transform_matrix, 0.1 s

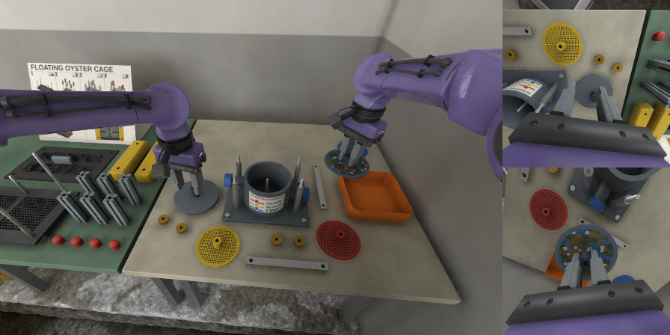R 592 -251 173, 0 1 -100, 82 58 0, 20. L 506 158 152, 0 0 -100, 25 97 0, 40. Base. Camera 133 1 556, 74 1 -68, 1 -100 0
right matrix: -0.577 0.817 -0.002 0.592 0.817 0.577 0.006 -0.251 0.006 0.002 -1.000 0.173; gripper: 0.020
left matrix: -0.968 0.249 0.001 0.506 0.249 0.968 -0.002 0.158 -0.002 -0.002 -1.000 0.152; gripper: 0.040
base: 0.000 0.000 0.000

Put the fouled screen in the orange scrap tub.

right matrix: -0.229 0.973 -0.001 0.593 0.973 0.229 -0.003 -0.318 -0.002 -0.002 -1.000 0.141; gripper: 0.000
left matrix: -0.968 0.249 0.002 0.506 0.249 0.968 -0.003 0.158 -0.002 -0.002 -1.000 0.152
